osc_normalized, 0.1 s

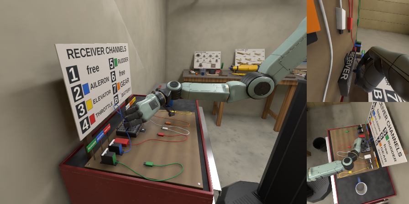R 814 -255 39, 80 -38 -46, 50 85 16, 0, tips 17 44 129, 24 68 133, 8 55 75, -14 52 67. Camera 888 269 345, -33 -86 -38, -93 37 -2

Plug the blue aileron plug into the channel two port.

[0.001, 0.006, -0.001, -0.034, 0.018, 0.000, 1.00, 0.000, 0.000, 0.000, 0.000, 0.000, 0.000, 0.000, 0.000, 0.000, 0.000, 0.000, 0.000]
